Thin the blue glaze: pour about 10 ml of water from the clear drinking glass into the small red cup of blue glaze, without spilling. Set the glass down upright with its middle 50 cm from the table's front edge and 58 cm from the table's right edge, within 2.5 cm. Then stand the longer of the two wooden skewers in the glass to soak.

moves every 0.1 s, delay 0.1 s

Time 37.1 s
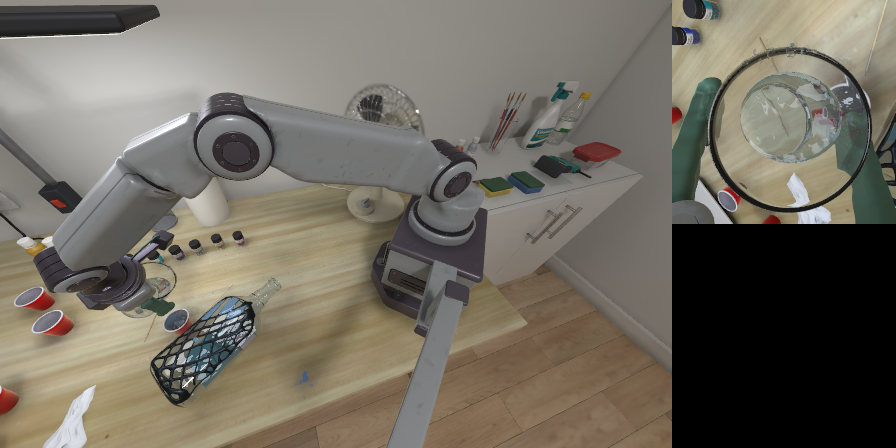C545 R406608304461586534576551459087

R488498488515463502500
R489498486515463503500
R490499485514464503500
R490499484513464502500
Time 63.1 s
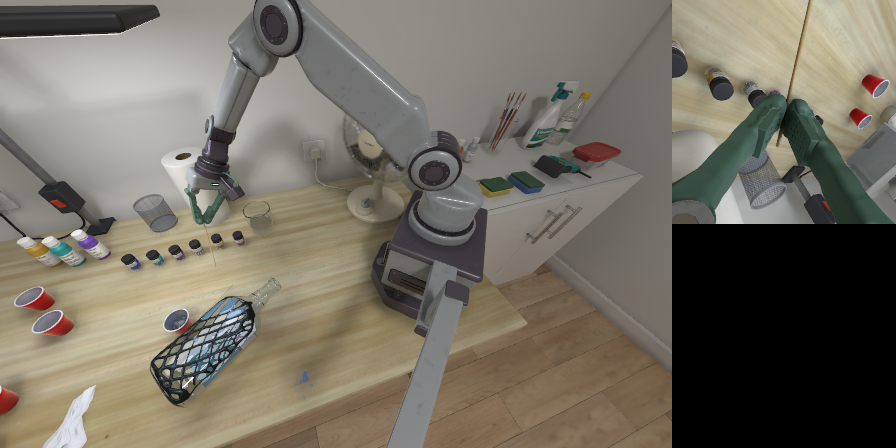C545 R420599351459586471445451432000

R503484534517479508500
R502484534518479507500
R502484535519479507500
R502484533518481506500
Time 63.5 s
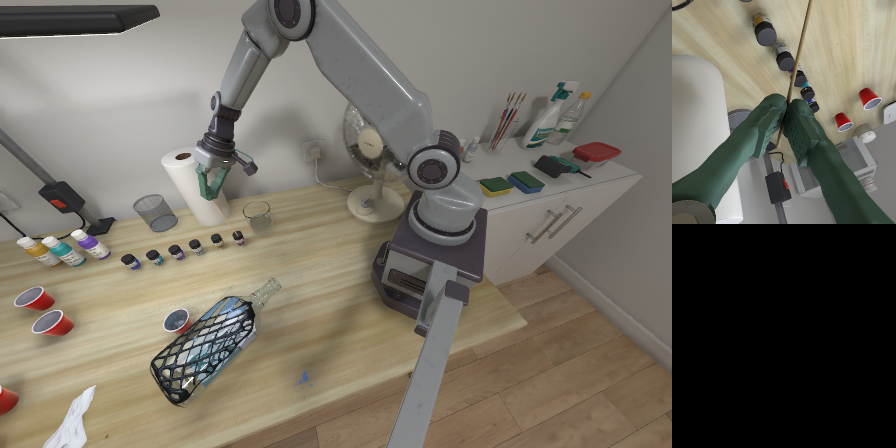C545 R421592366457588481476468408000

R502485531517482505500
R502489525514486504500
R502494518510490503500
R501497512506494501500
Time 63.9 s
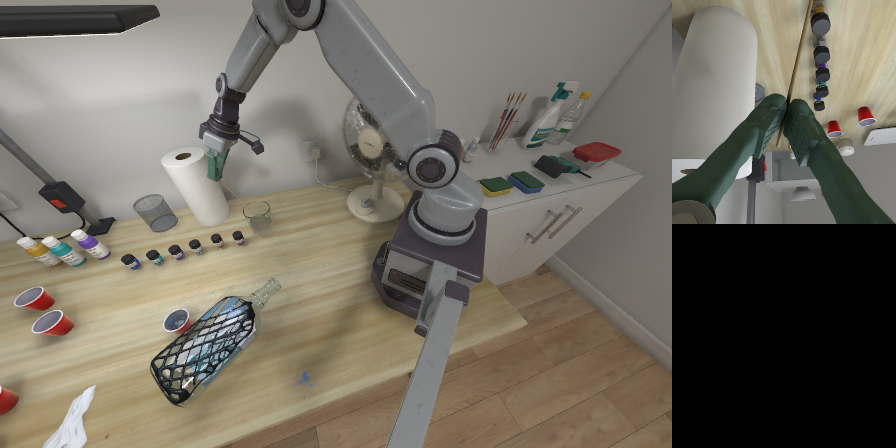C545 R422588377454588489498487401000

R500499507504497500500
R500500503502499500500
hold
hold
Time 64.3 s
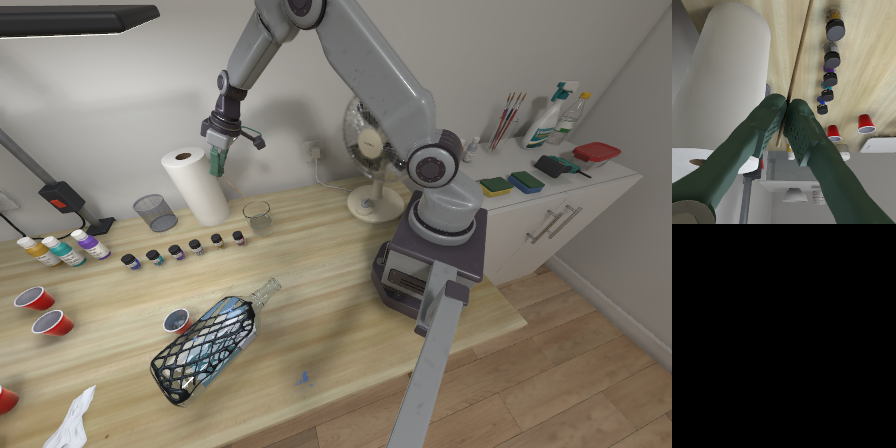C545 R422587379454589491501491400000

R502504499
R503510499
R505519499
R506526500500500501500
